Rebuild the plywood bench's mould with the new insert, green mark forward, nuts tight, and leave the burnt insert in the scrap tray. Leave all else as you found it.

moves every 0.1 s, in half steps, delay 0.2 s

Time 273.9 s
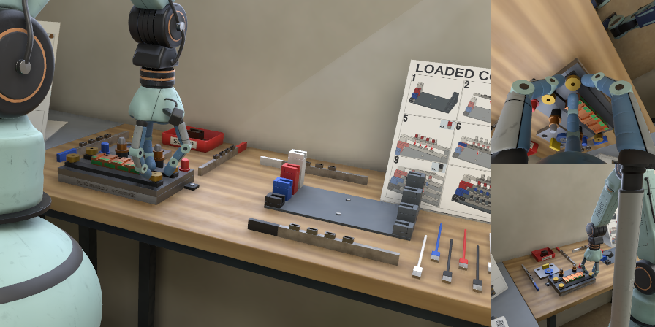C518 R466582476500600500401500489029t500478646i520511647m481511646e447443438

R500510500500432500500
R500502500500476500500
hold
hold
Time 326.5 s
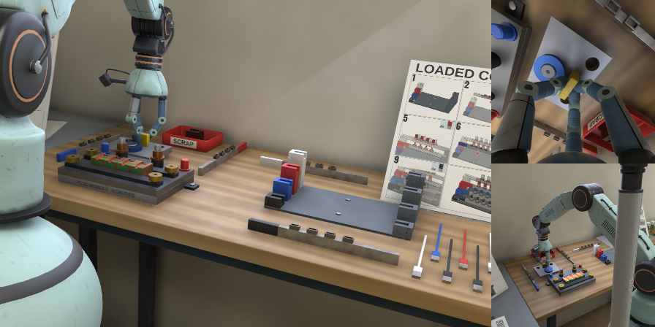C518 R448585543495599488536513592005t500483646i504505645m495505644e442476477

hold
hold
hold
R501490497
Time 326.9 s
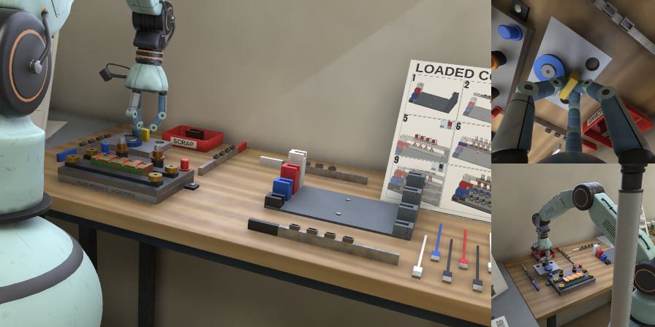C518 R448583543495599488536513592005t500483646i504505645m495505644e442475477

hold
R501490497
hold
hold
R499472498
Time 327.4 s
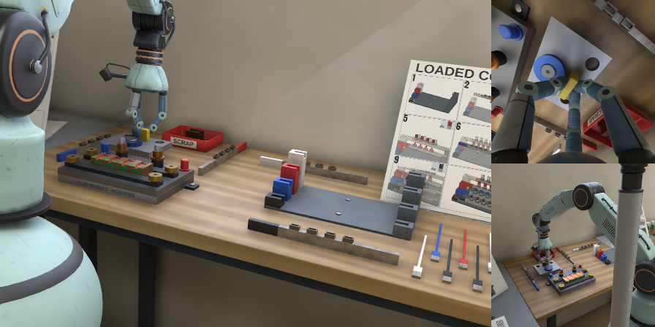C518 R448583543495599488536513592005t500483646i504505645m495505644e442475476

R501450497
R501422494
R503408483
R505424451
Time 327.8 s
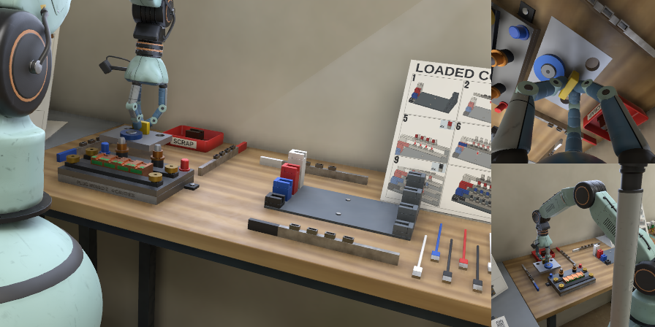C518 R448577542495599488536513592005t500483646i504505645m495505644e441473475

R508450414497500499500
R513474392
R513484392
R512494394
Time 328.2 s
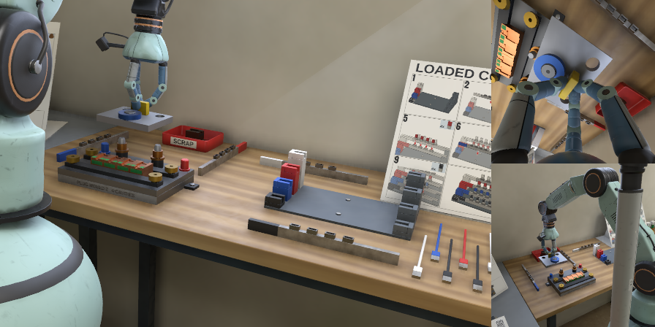C518 R450565530495599488536512592005t500483646i504505645m495505644e441460464

R511494403
R507502429496498501500
R504508461
R501506484497500499500
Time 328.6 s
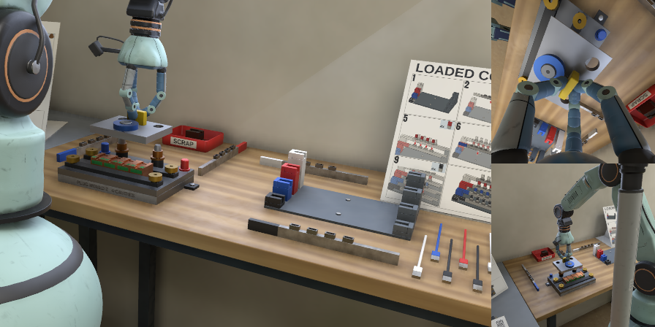C518 R452565508495599488536513592005t500483646i504505645m495505644e441448450

hold
hold
hold
hold
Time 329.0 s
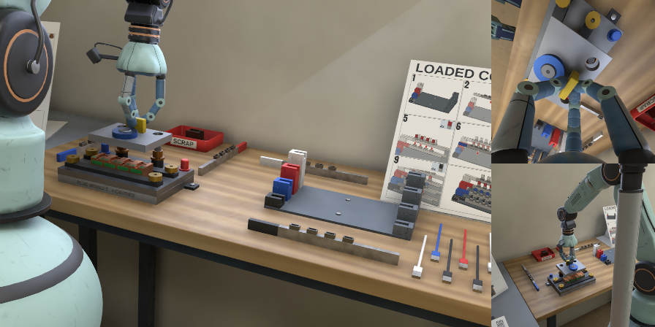C518 R453568504496599488536512593005t500483646i504505645m495505644e441447448

hold
R501490502
hold
hold
hold
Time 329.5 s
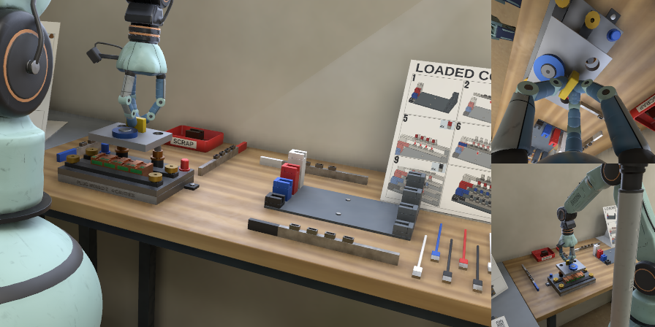C518 R453567505496599488536512593005t500483646i504505645m495505644e441447448

R499496498497500499500
R498500497496498498500
R499502498
R500502500
R502502499
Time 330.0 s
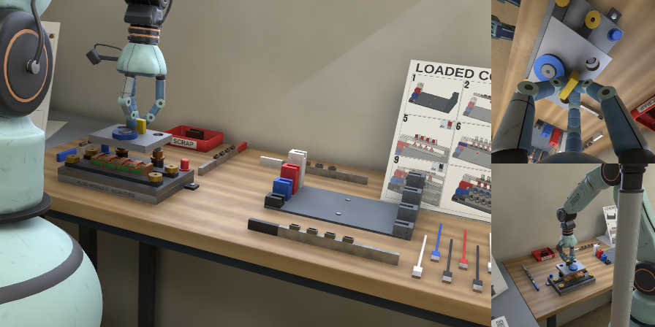C518 R453568505497599488535513593005t500483646i504505645m495505644e441448449

R501502497
R499500498
R500498500
R500498500
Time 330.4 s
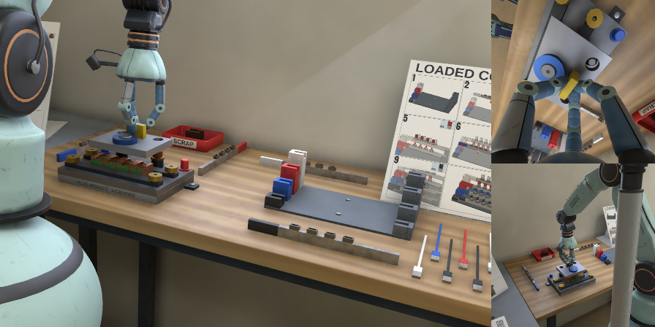C518 R453571504497599487535513593005t500483646i504505645m495505644e442449450

R500498500
R499496498
R499496498
R500498500
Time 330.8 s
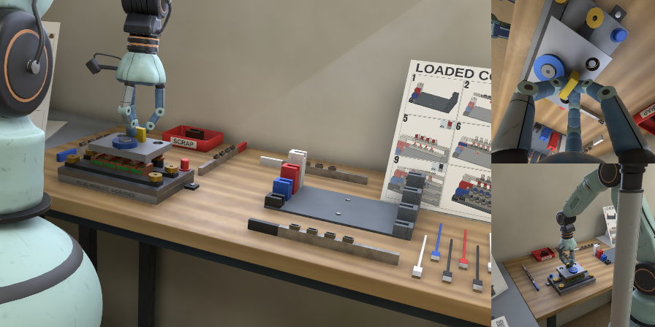C518 R453573505497599488535513593005t500483646i504505645m495505644e442449451

R501502502
R501502502
R502502499
R501498497
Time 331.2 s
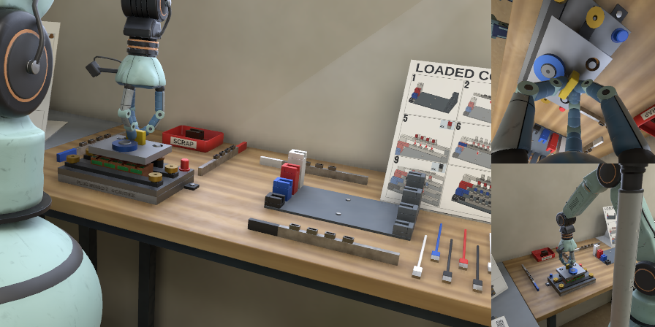C518 R453574505497599487535513593005t500483646i504505645m495505644e442450452

R499496498
hold
R500494500
hold
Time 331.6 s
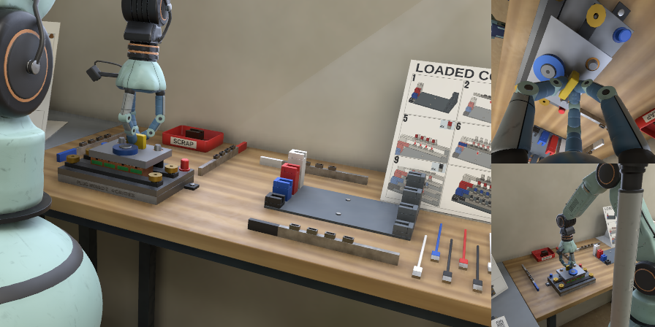C518 R453576505497599487535513593005t500483646i504505645m495505644e442451453

hold
R499502498500500500500t500521488i476484479m523486481
Rt500499500i499500500m501500500
Rt500498500i502501500m498501500
R500502500t500496500i503502500m497502500
Rt500490500i513507499m489506500
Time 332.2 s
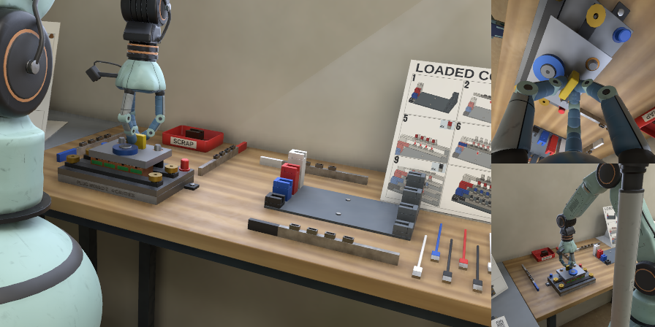C518 R453576505497599488535512593008t500481646i505506646m494506645e442451453

Rt500485500i516507500m486507501
Rt500485500i515506501m487506502
Rt500496501m492503502
R499492498502500499500m495501501
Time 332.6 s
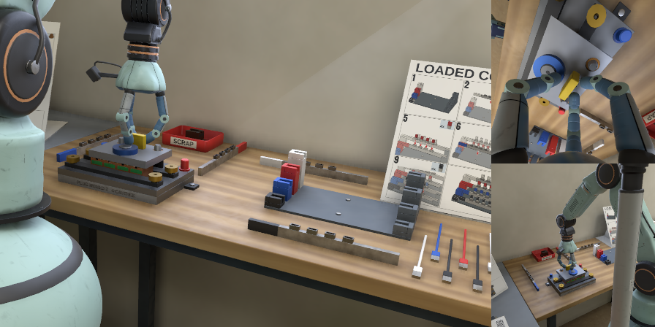C518 R453576505497599487535513593032t500471645i518512646m483512645e442451453

R498478497508500497500
R498460494513500498500t500501500i501500500
R498444490517500496500t500504500
R491434477515500497500
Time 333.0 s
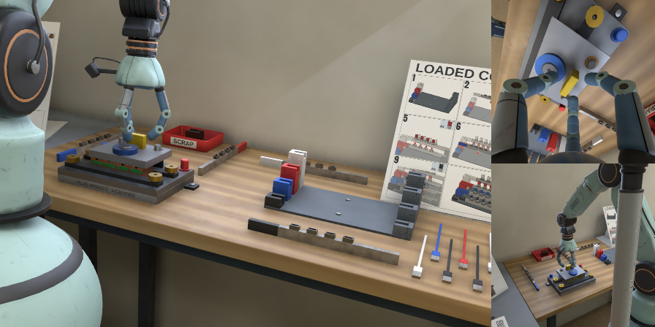C518 R453573504498600491535509593042t500468647i524514647m476514646e442449451

R484428460
R481430448
R481436448
R483446458
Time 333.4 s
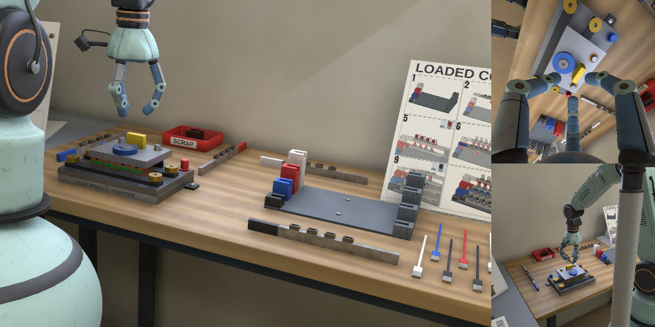C518 R450558498500600500535500594040t500472647i524514647m476514646e438440435

R486460469
R492478481
R498490494500500500500
hold
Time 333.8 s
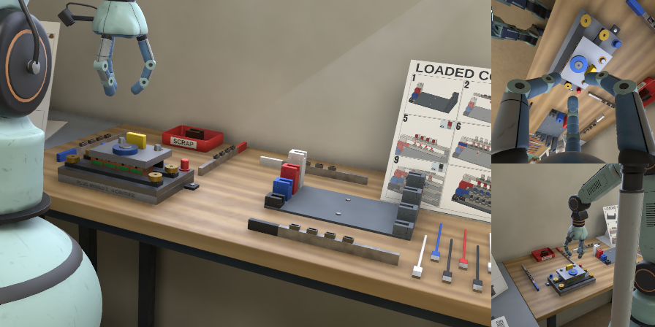C518 R447548490500600500535500594040t500472647i524514647m476514646e435435421

R500500500
hold
hold
hold
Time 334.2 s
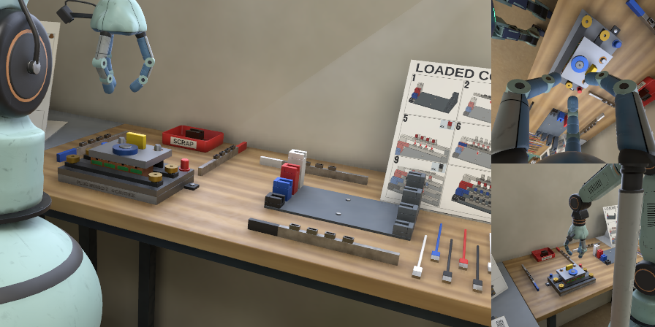C518 R447547489500600500535500594040t500472647i524514647m476514646e435435419

hold
hold
hold
hold
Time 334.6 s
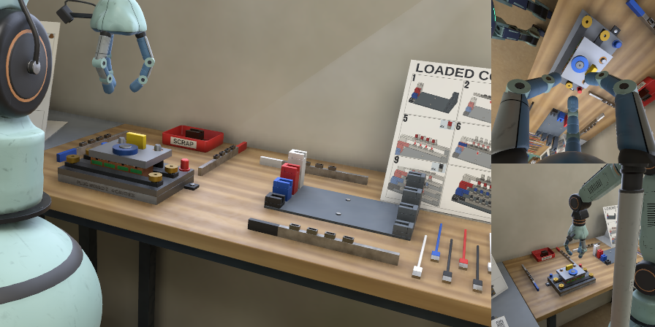C518 R447547489500600500535500594040t500472647i524514647m476514646e435435419

done
